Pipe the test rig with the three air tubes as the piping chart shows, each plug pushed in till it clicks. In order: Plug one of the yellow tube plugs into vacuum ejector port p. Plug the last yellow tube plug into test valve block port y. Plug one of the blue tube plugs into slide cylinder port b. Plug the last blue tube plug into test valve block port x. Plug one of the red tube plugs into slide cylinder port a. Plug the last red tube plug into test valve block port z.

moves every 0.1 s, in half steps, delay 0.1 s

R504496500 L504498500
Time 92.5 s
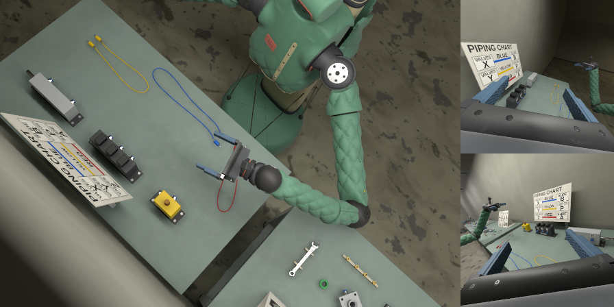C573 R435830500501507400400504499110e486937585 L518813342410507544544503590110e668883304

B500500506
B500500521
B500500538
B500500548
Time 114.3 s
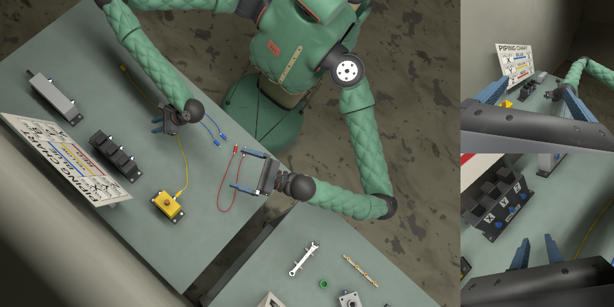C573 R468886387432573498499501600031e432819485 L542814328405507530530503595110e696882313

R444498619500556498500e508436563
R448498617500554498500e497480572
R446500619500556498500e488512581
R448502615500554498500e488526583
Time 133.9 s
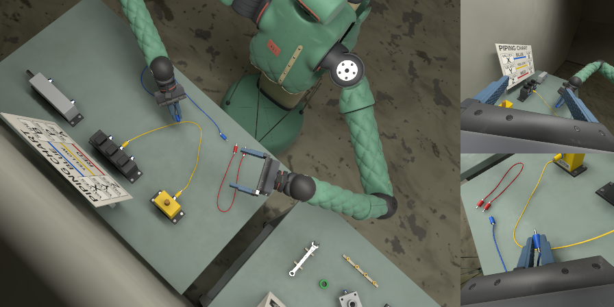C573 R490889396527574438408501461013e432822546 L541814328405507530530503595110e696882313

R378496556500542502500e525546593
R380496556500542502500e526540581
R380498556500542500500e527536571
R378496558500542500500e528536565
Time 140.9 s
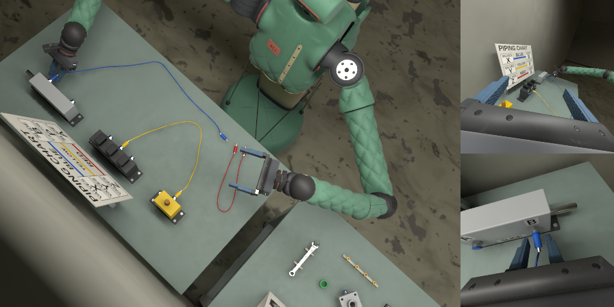C573 R367896436452573450428500569031e443841579 L541814328405507530530503595110e696882313

hold
hold
R515476508
R533458515
R563450512500496500500
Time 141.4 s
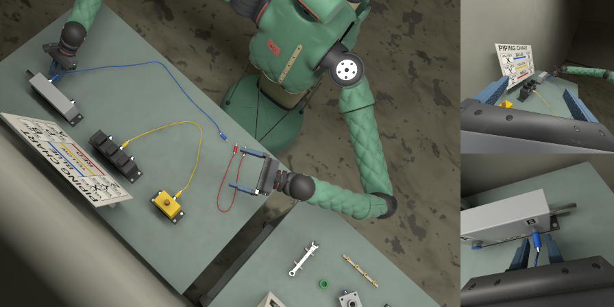C573 R367895436452573450428500569031e443841580 L541814328405507530530503595110e696882313

R591456499500494500500
R614466481500488500500
R626478468500480500500
R626490463500472498500
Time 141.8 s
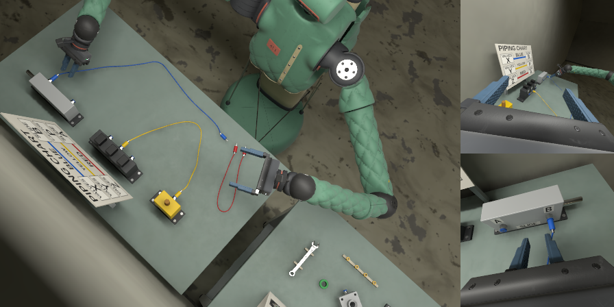C573 R384887436455572448424500566031e447844586 L541813328405507530530503595110e696882313

R627496459500466498500
R627498457500460498500
R627496457500458500500
R629498459500458500500e486482477 Le492506499
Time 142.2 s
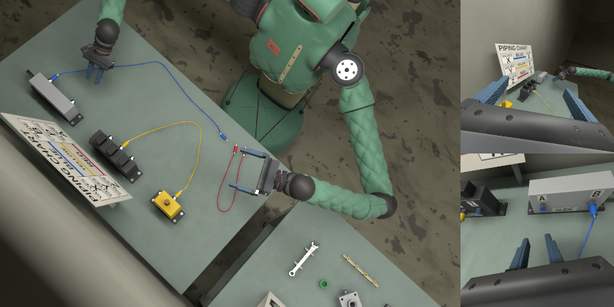C573 R410886428468573439412500547031e447844587 L541814328405507530530503595110e696882313

R631498457500458500500
R633496457500458500500
R633500459502458498500
R629498459502458498500
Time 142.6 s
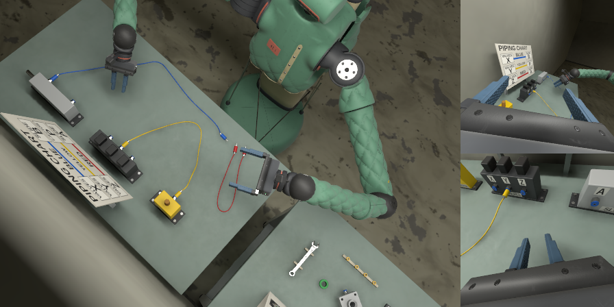C573 R436886420486573433402499520031e445841583 L541814328405507530530503595110e696882313

R629498459500458498500e470470439
R629498461500458500500e469466433
R628498463500458500500e469460427
R630498463500458500500
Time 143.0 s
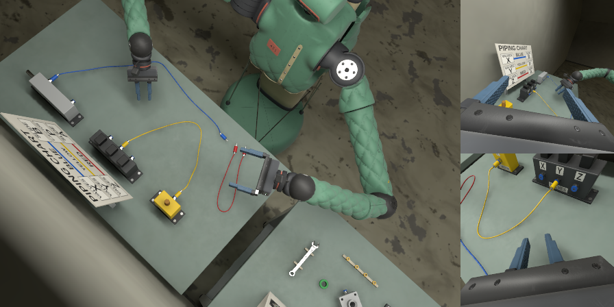C573 R462886412506574433400500490031e440836573 L541814328405507530530503595110e696882313

R629498461500458500500
R626496463500460498500
R628498463500460498500e469458386
R626498464500460500500e472460383
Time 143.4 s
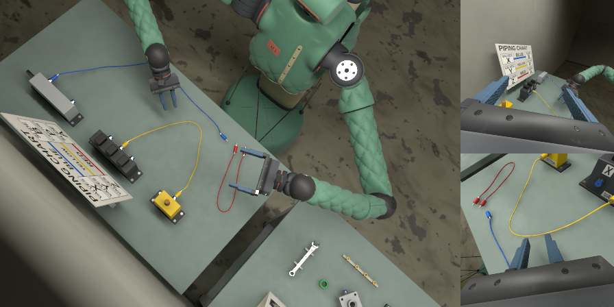C573 R489886404525574438408500462031e434829556 L541814328405507530530503595110e696883313

R628500465500460500500e477460369
R628506463500464500500
R626508463500472500500
R616520463500480500500e495480355
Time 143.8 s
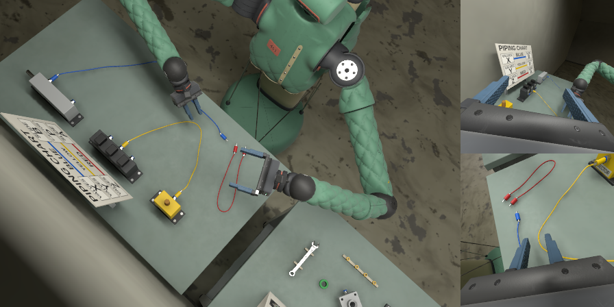C573 R514887396541574447421500438031e430821532 L541814328405507530530503595110e696882313

R598528468500488500500e499484371
R569536475e500498400
R542538484498498498500e501512432
R519530494e500516462
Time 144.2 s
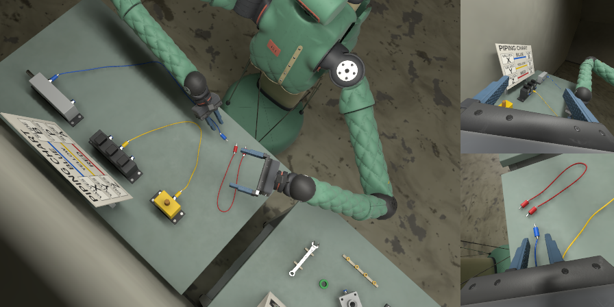C573 R535893389546575452428500431031e429817507 L542814327405507530530503595110e696882313

R506518499e498516480
R502506500500500500500
hold
hold
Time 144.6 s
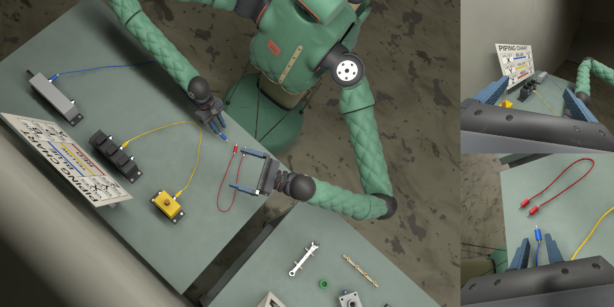C573 R537898387547574452428500430031e429819502 L541814328405507530530503595110e696882313

hold
hold
hold
R498498504
R497500506
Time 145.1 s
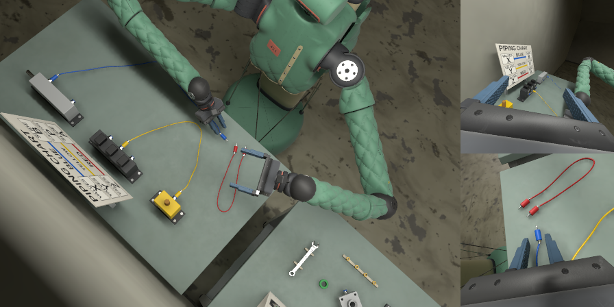C573 R537898387547574452428500430031e429819501 L542814328405507530530503595110e696882313

hold
hold
hold
R504508496
R511518491
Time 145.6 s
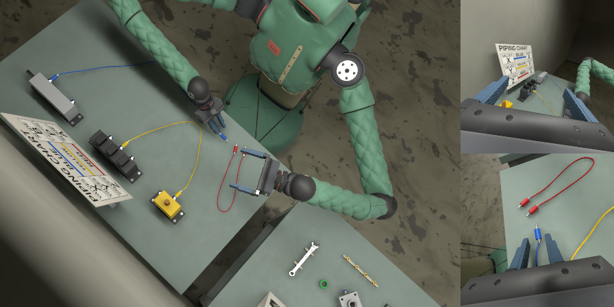C573 R537898388547574452428500430031e429819502 L542814328405507530530503595110e696882313

R515526487
R514528485
R513526487
R511520493e501510472
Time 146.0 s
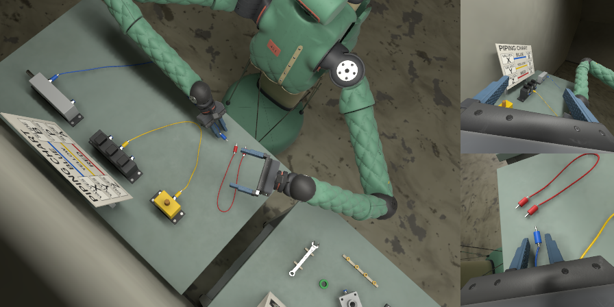C573 R539903385547574452428500430031e429823496 L542814328405507530530503595110e696882313

R506510499
R504504500
hold
R502500502
